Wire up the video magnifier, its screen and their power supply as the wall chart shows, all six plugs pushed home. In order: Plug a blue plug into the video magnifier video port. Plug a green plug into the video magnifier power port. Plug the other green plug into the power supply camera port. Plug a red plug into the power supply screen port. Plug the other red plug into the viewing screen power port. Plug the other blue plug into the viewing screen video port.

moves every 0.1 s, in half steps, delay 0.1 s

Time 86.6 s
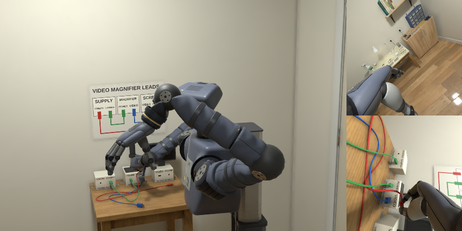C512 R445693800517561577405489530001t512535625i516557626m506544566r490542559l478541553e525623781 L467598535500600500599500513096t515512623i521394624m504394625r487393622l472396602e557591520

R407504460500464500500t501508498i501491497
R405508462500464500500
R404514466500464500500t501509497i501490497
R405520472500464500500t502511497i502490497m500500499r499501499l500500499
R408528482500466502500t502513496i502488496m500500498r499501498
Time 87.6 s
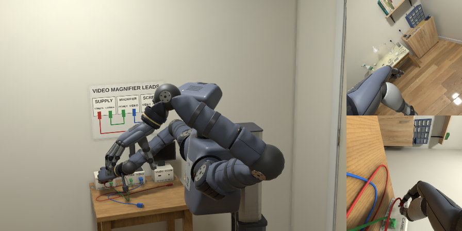C512 R397706790472560575404489473000t510535624i516556626m506545563r490543556l478542551e498632781 L467598535500600500599500513096t515512623i521394624m504394625r487393622l472396602e557591520

R491512505500498500500t505513497i502489496
R498504502t504509498i501493498
Rt504507498i501494498m500499501r500500501l501499501
Rt504508498m500499502r500499501
Rt503508498r500499502l501499502
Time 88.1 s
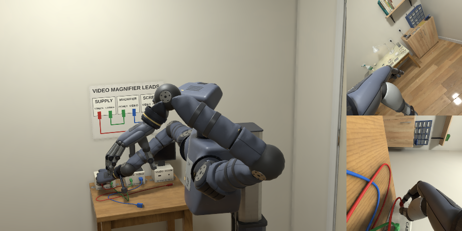C512 R396708791471560574405489471001t511535625i516556626m506545564r490543557l478541551e495634780 L467598535500600500599500513096t515512623i521394624m504394625r487393622l472396602e557591520

hold
hold
R492500503498508502500t502510497i501492497m500500501
R487502508498516502500t502511497m500500499r500500499l500500499
R489502508r500501499
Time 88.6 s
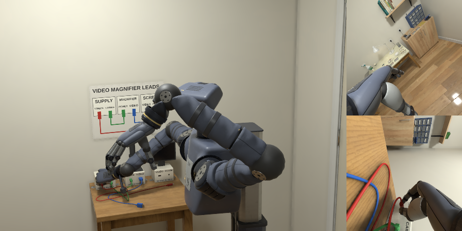C512 R395708791473560575404488475001t511535625i516556626m506544565r490542558l479541553e495634780 L467598535500600500599500513096t515512623i521394624m504394625r487393622l472396602e557591520

R493502507500504500500t503511497i501491497r500501498l500501499
R497500507m500500499l500501499
R499500504
R499500504t503513496i502489496
R499500504t502515495i502488495m500500499
